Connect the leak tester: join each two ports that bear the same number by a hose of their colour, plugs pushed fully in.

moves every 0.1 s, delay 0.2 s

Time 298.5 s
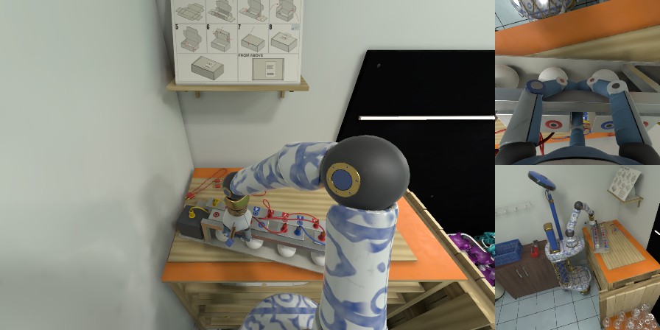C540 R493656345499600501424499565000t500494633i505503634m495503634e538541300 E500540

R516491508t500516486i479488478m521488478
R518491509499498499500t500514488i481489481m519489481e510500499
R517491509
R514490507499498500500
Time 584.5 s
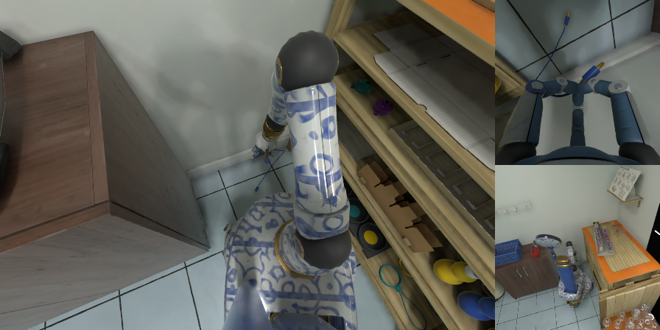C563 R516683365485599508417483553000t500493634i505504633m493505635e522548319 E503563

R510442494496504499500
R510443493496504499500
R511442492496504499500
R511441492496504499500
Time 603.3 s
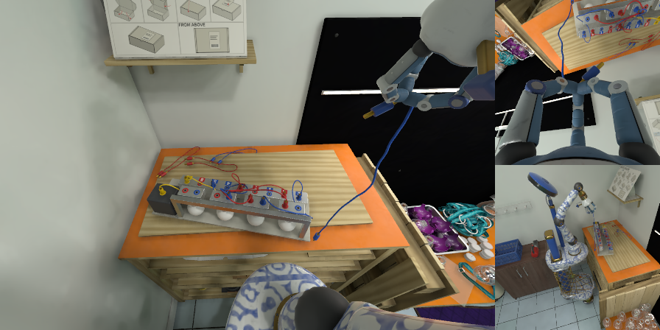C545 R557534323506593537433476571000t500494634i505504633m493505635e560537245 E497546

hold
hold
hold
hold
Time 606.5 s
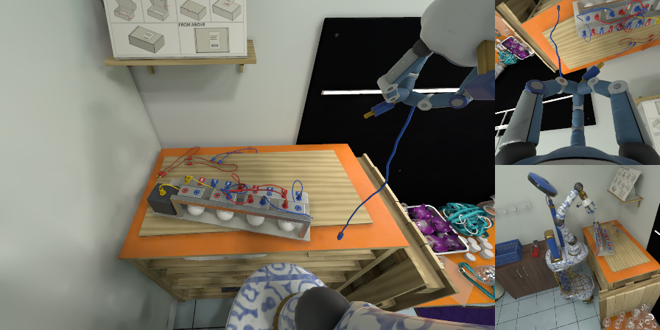C545 R559534325507592538432476570000t500494634i505504633m493505635e560536246 E497546

R535501535507497489500
R534501536507497490500
R531501538507496490500
R528502540507496490500
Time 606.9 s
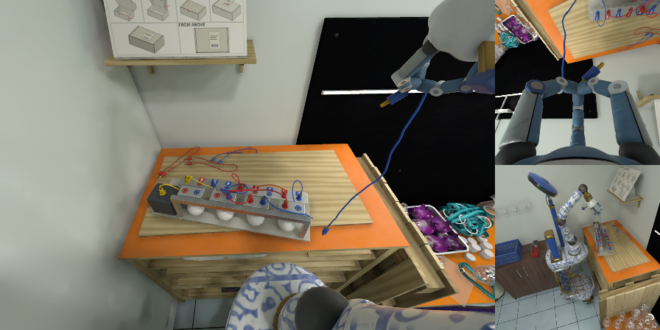C545 R573535338517587546427480565000t500494634i505504633m493505635e560535250 E497546

R524502541507496491500e500497517
R520503542506496493500e499497519
R517503544506497494500e495497521
R514504544507497494500
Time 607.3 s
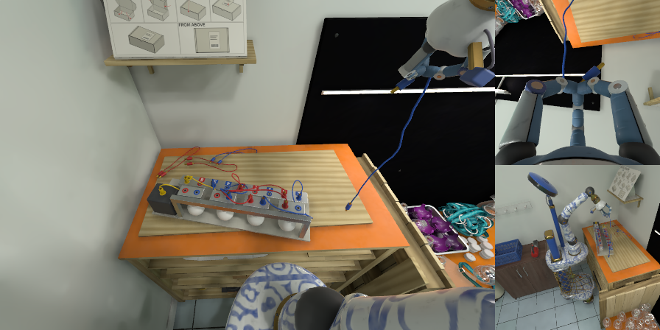C545 R584536356524580555420484558000t500494634i505504633m493505635e559534259 E497546

R513504543506496494500
R513503543506496494500
R512503544507496494500e509504525
R512503544507496495500e521508525
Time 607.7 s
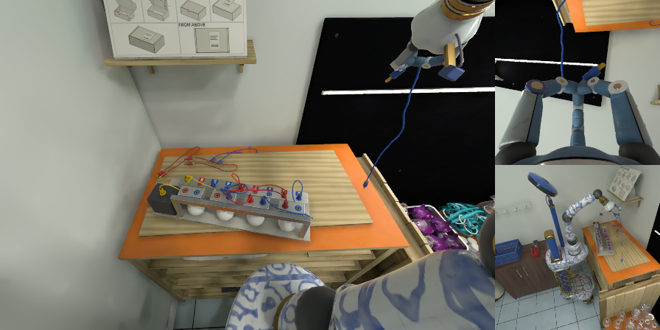C545 R590538375527574562416486553000t500494634i505504633m493505635e556533270 E497546

R514504544506496495500
R512504545505497494500
R511506543505497494500
R510508540504497495500
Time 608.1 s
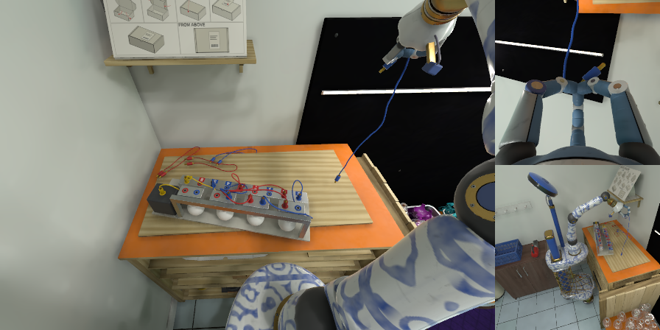C545 R595539394528566569412489546000t500494634i505504633m493505635e566537282 E497546

R509512534503497496500
R508516529500497497500
R505520519497497498500
R502523510495498499500
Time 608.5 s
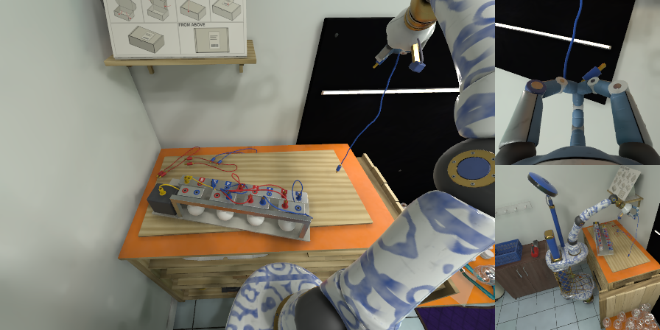C545 R599544410529562573409493542000t500494634i505504633m493505635e572544295 E497546

R498524500494498500500
R495524494494498501500
R492523489494497501500
R488522486494497501500
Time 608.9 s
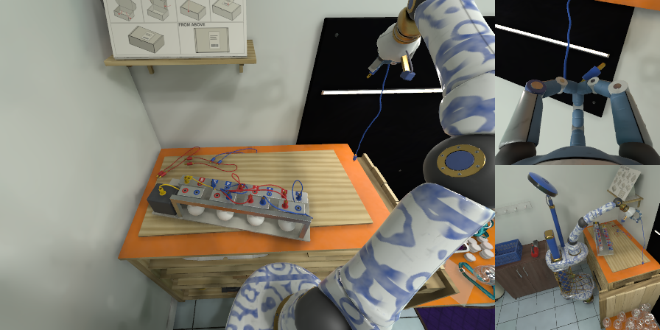C545 R600554413527567569408497539000t500494634i505504633m493505635e574545296 E497546

R486522484494497501500e495491484
R485521482494497500500
R484520481494497500500
R484519481494497501500
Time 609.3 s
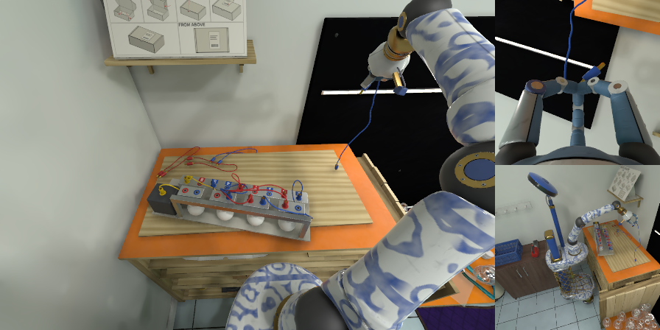C545 R595564407523573564406499535000t500494634i505504633m493505635e572542288 E497546

R487514485495497501500
R491510490497498501500
R496505495
hold
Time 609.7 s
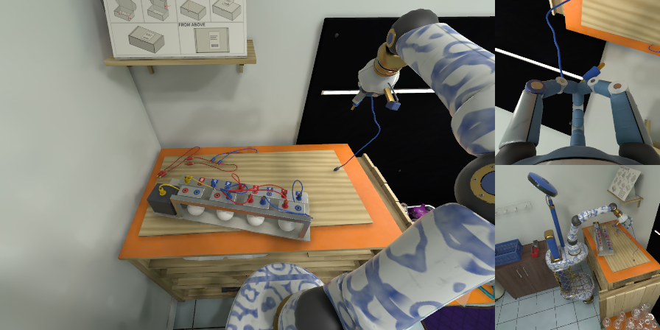C545 R588572400521577560405502531000t500494634i505504633m493505635e570539282 E497546

hold
hold
hold
hold
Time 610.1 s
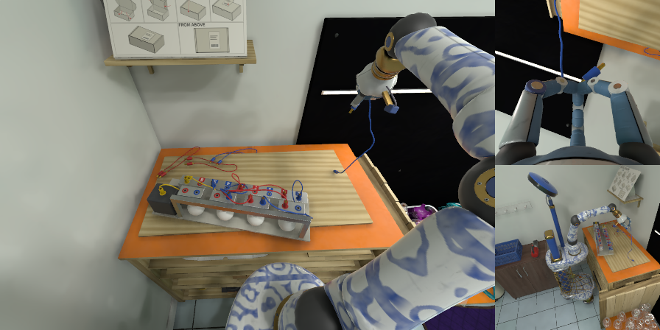C545 R588572399520578560405501531000t500494634i505504633m493505635e570539282 E497546

hold
hold
hold
hold
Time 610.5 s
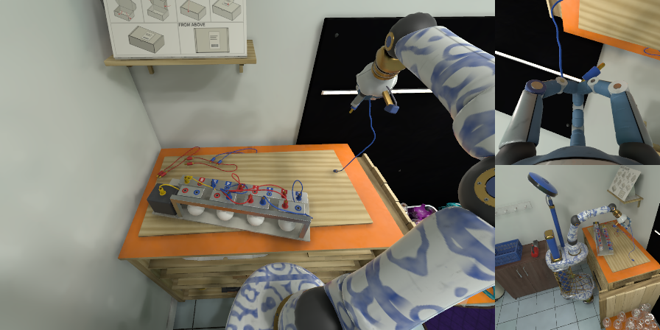C545 R588572399520578560405501531000t500494634i505504633m493505635e570539282 E497546

hold
hold
hold
hold
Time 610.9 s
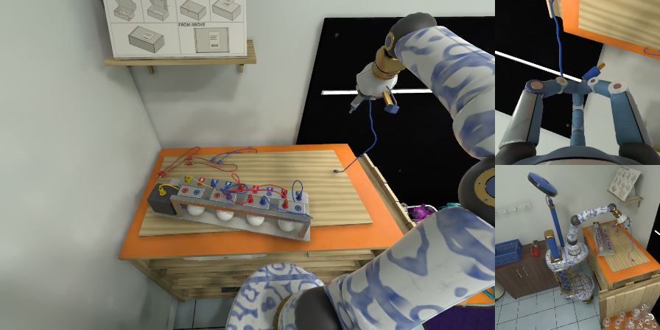C545 R588572399520578560405501531000t500494634i505504633m493505635e570539282 E497546

hold
hold
R494507494498500500500
R488515486495499501500
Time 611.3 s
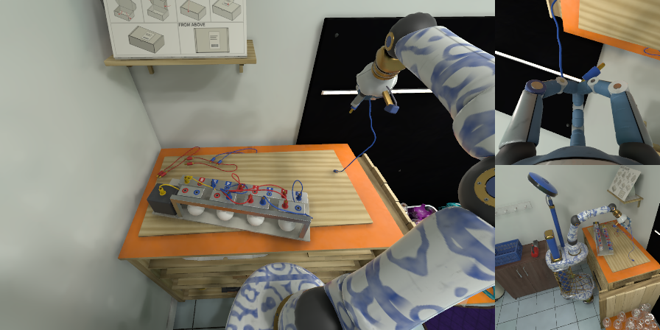C545 R588572399520578560405501531000t500494634i505504633m493505635e570539282 E497546

R480525476492499501500
R473534469490499502500
R470538465489499502500
R469539464488498502500
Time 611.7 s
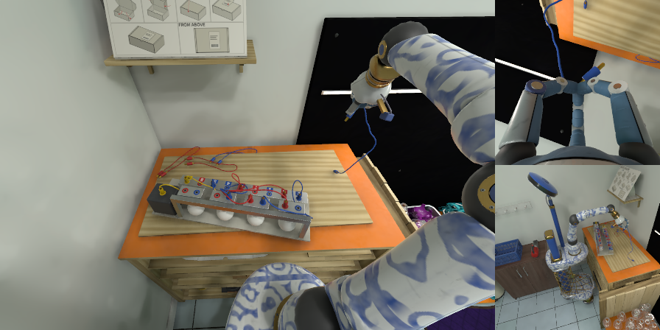C545 R581581391519583553405503530000t500494634i505504633m493505635e564536276 E497546

R468538463488498502500
R467536462490499501500
R465532459492499497500e501500478
R463529457494499494500e508502477
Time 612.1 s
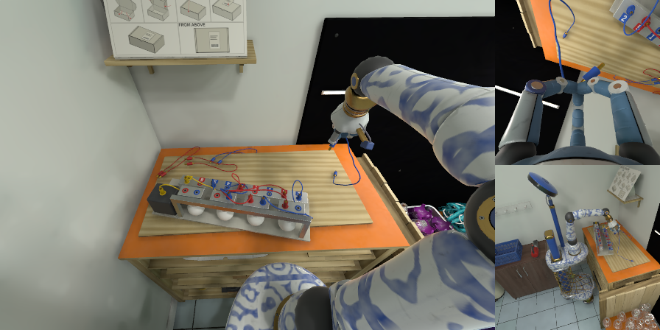C545 R568598375516590539404506527000t500494634i505504633m493505635e557533268 E497546

R464531458497499491500e506502480
R467535462499500490500
R476538473500500493500
R487538485500500496500
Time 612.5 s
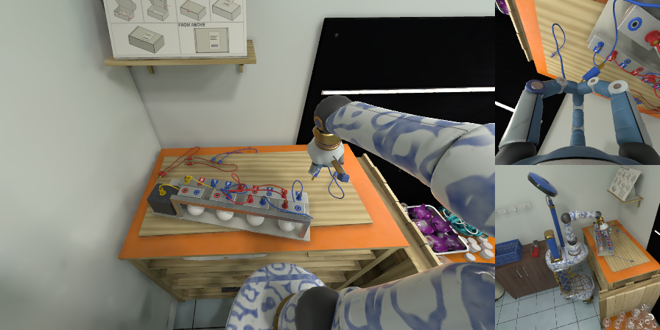C545 R553613357527590534405518526000t500494634i505504633m493505635e559534260 E497546

R495528494
R498515498
R500505500
hold
